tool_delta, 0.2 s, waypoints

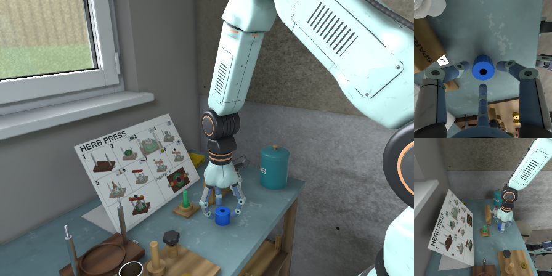R 30 454 646, 0 100 -1, 12 -1 -99, 55, tips 0 -36 147, 31 18 147, -30 17 146. Base. Camera 495, -1 35 94, 100 2 0

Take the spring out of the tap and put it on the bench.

R501499466500500502500t500500500i500499500m499500500
